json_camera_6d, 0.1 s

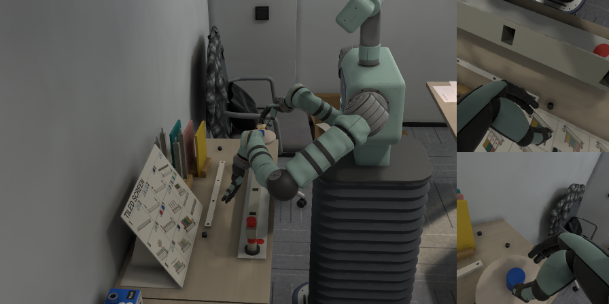R 143 -112 2154, -46 84 28, -32 -45 83, 46, tips 13 10 104, 18 68 105, 3 69 105. L -6 150 1788, -52 77 -36, 3 -41 -91, 34, tips 13 -16 104, 17 -63 106, 3 -63 105. Base. Camera 1146, -4 -87 -49
{"right": {"position": [0.143, -0.112, 2.154], "rotation": [-0.826, -0.297, -0.480, -0.321, -0.453, 0.832], "gripper": 0.046, "thumb": [0.013, 0.010, 0.104], "index": [0.018, 0.068, 0.105], "middle": [0.003, 0.069, 0.105]}, "left": {"position": [-0.006, 0.150, 1.788], "rotation": [0.852, 0.489, -0.189, 0.030, -0.406, -0.913], "gripper": 0.034, "thumb": [0.013, -0.016, 0.104], "index": [0.017, -0.063, 0.106], "middle": [0.003, -0.063, 0.105]}, "base": [0.000, 0.000, 0.000]}

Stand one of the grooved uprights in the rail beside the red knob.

{"right": {"position": [0.143, -0.112, 2.155], "rotation": [-0.826, -0.296, -0.480, -0.321, -0.454, 0.831], "gripper": 0.046, "thumb": [0.013, 0.010, 0.104], "index": [0.018, 0.068, 0.105], "middle": [0.003, 0.069, 0.105]}, "left": {"position": [-0.008, 0.148, 1.803], "rotation": [0.881, 0.471, -0.039, 0.135, -0.330, -0.934], "gripper": 0.034, "thumb": [0.013, -0.016, 0.105], "index": [0.017, -0.063, 0.106], "middle": [0.003, -0.063, 0.105]}, "base": [0.000, 0.000, 0.000]}
